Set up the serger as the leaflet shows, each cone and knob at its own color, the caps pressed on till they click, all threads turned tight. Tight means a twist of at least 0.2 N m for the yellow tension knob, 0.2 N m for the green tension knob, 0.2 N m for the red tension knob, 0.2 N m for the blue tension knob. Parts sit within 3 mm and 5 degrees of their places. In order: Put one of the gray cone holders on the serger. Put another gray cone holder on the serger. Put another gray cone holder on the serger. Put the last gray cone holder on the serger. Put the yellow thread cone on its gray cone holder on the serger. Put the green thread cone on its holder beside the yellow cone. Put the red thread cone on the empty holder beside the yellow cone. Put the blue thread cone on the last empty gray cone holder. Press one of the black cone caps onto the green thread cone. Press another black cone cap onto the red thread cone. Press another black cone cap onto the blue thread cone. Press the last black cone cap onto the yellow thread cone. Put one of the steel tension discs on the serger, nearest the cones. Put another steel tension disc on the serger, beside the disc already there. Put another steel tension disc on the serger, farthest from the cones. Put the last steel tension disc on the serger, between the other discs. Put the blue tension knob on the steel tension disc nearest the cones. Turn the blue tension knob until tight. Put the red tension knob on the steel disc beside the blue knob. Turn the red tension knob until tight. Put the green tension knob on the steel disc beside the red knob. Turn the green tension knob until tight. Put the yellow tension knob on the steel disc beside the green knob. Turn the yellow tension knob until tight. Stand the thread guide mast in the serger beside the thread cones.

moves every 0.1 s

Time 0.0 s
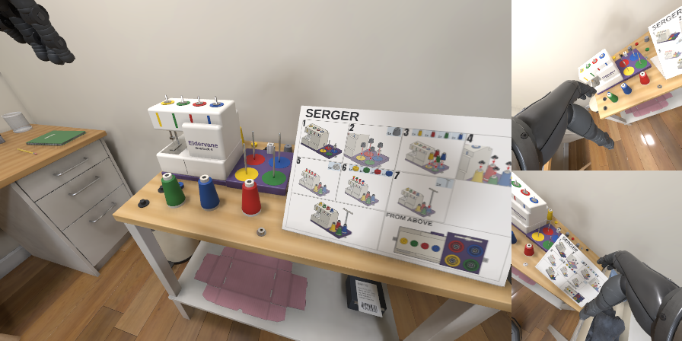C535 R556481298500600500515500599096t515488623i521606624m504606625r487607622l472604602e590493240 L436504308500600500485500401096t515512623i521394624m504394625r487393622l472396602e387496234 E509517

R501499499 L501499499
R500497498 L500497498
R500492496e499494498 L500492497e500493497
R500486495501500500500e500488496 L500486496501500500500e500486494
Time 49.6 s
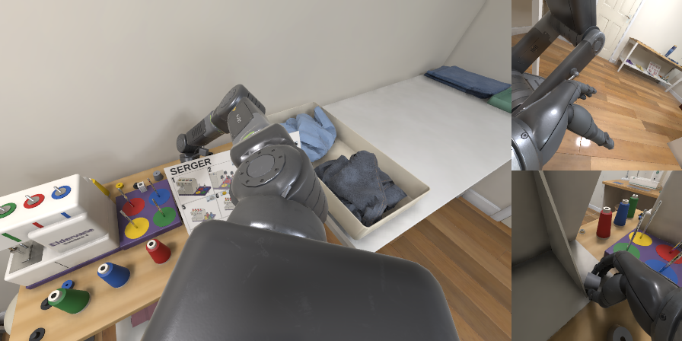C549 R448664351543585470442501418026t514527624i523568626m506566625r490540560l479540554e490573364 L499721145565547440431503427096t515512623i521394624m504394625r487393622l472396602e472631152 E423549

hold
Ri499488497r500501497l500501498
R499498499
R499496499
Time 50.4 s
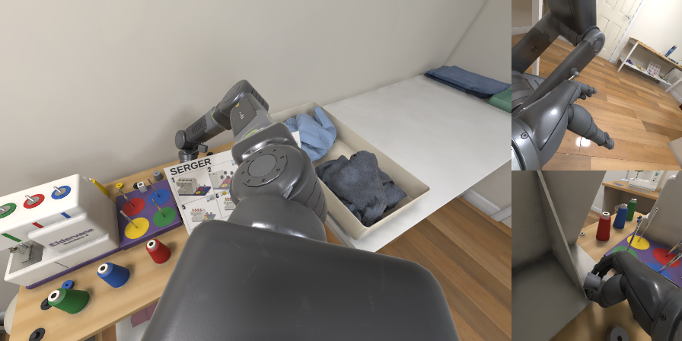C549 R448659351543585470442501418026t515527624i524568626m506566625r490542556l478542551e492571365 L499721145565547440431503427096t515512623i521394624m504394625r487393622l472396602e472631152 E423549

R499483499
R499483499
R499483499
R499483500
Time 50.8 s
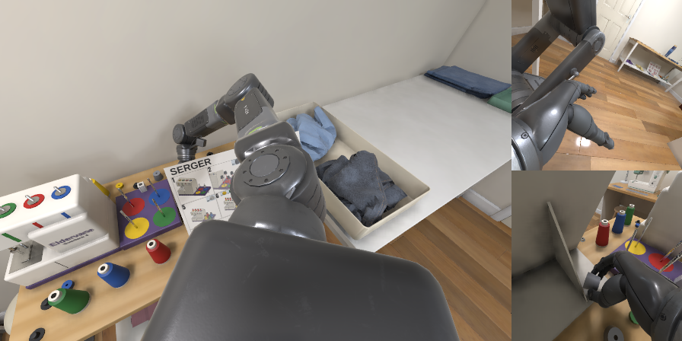C549 R448653351543585470442501418026t515527624i524568626m506566625r490543556l478542551e495567366 L498721145565547440431503427096t515512623i521394624m504394625r487393622l472396602e472631152 E423549

R499486499
hold
hold
hold
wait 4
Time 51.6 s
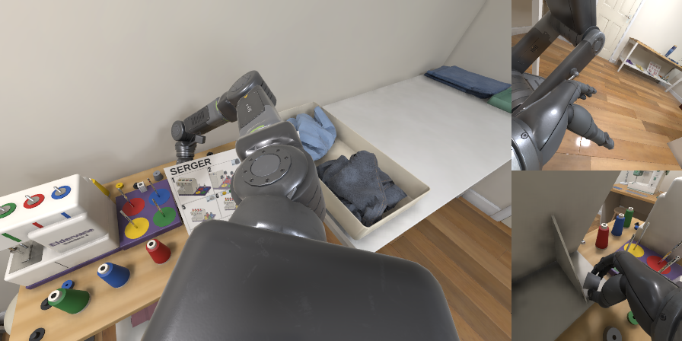C549 R448650351543585470442501418026t515527624i524568626m506566625r490543556l478542551e497566366 L498721145565547440431503427096t515512623i521394624m504394625r487393622l472396602e472631152 E423549

R499489500
R498478501500501500500
R492470508502506503500
R485470515505512506500
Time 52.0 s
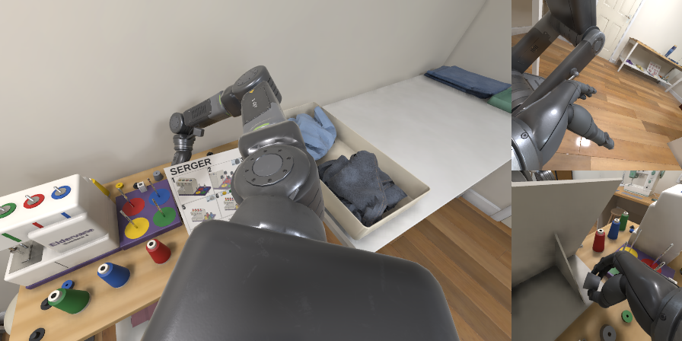C549 R447642353539587470438500421026t515527624i524568626m506566625r490543556l478542551e500563367 L499721145565547440431503427096t515512623i521394624m504394625r487393622l472396602e472631152 E423549

R479476521507516507500
R476484524507517508500
R477491524508517507500
R478493524508518507500
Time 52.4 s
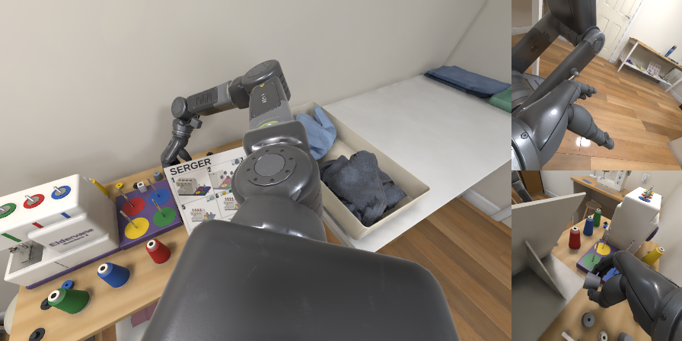C549 R437637363524593472422501437026t515527624i524568626m506566625r490543556l478542551e506560367 L498721145565547440431503427096t515512623i521394624m504394625r487393622l472396602e472631152 E423549

R480494522509518506500
R481495522509518506500t503517495i498486496
R482496521510517506500t503516496i498487496m500496498
R484497522510517505500
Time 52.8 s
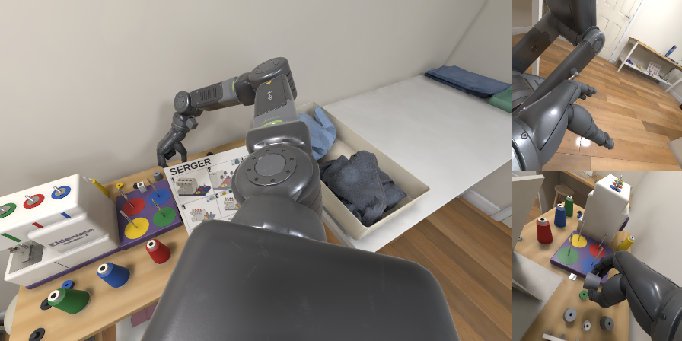C549 R430635372510597480409500458026t515526624i524568626m506566624r490543556l478542551e510558368 L498721145565547440431503427096t515512623i521394624m504394625r487393622l472396602e471631152 E423549

R485497522511517504500
R486498522511518504500
R487498521511518503500
R489499522511517502500
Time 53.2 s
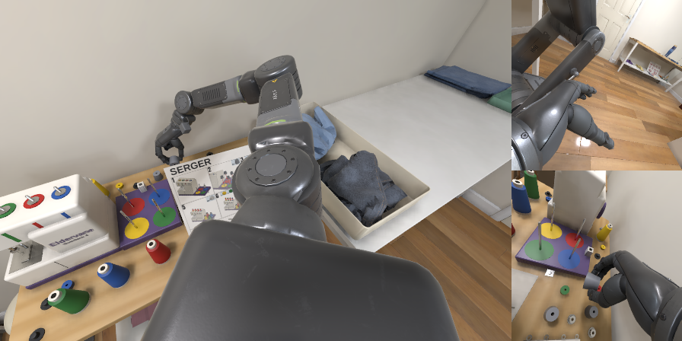C549 R425635382502600492402501481026t515526624i524568625m506566624r490543556l478542551e513557367 L498721145565547440431503427096t515512623i521394624m504394625r487393622l472396602e471631152 E423549

R490499522511517501500
R493499523511517501500
R496499523511518501500
R500499523512518500500
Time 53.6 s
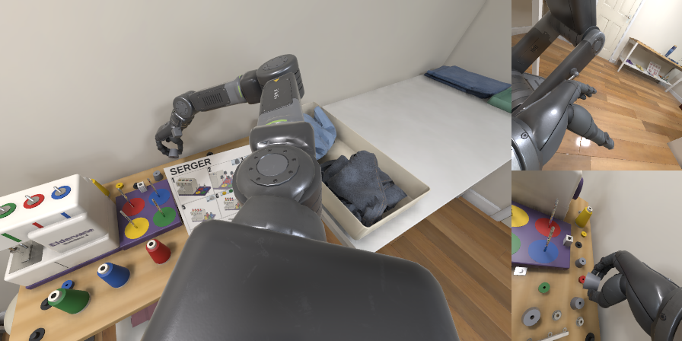C549 R423635391501600507400501505026t515526624i524568625m506566624r490543556l478542551e514557367 L498721145565547440431503427096t515512623i521394624m504394625r487393622l472396602e472631152 E423549

R505499521512517499500
R509499521511517498500
R513500519511518498500
R516501517511518497500
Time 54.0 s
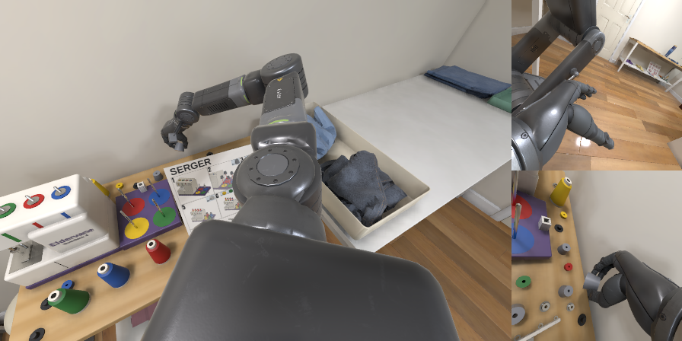C549 R427635400506598521404500528026t515526624i524568625m506566624r490543556l478542551e516556367 L498721145565547440431503427096t515512623i521394624m504394625r487393622l472396602e471631152 E423549

R518500515511518496500
R519500513511518496500
R520501512510518495500
R521501511510517495500
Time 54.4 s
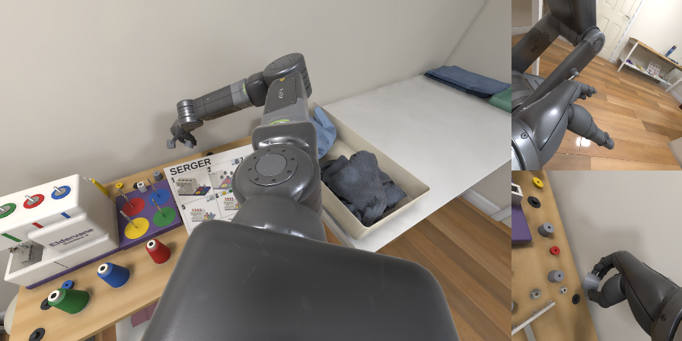C549 R436635406518593531414501550026t515526624i524568625m506566624r490543556l478542551e518556367 L498721145565547440431503427096t515512623i521394624m504394625r487393622l472396602e471631152 E423549

R522501510510517494500
R523502509509518493500m500497500
R524504508508518492500
R524504508508517492500
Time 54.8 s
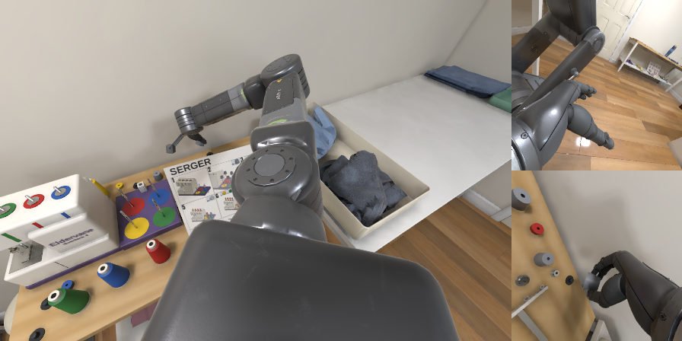C549 R446636410534587535428501569026t515526624i524568625m506566625r490543556l478542551e517557367 L498721145565547440431503427096t515512623i521394624m504394625r487393622l472396602e471631152 E423549

R525505508508517492500t504517496m500497499
R527506508508518491500e488502502
R528508507507518491500e485502502
R529510507506517490500t503518494i498487496m500496498
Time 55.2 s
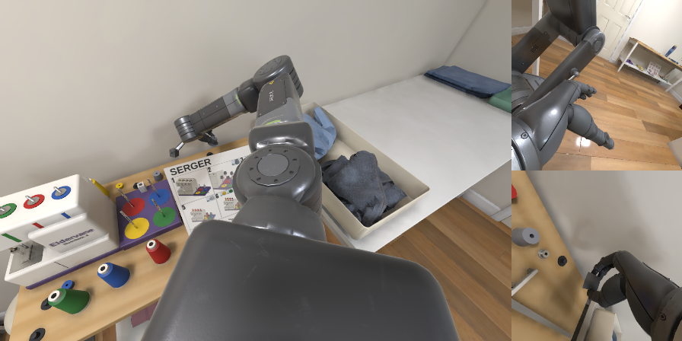C549 R458639413552579533446500584026t515526624i524568625m506566625r490543556l478542551e513558367 L498721145565547440431503427096t515512623i521394624m504394625r487393622l472396602e471631152 E423549

R529517506505517490500t503517495m500497498
R527523505505517490500m500497499
R518525503504513493500
R508523501502507495500
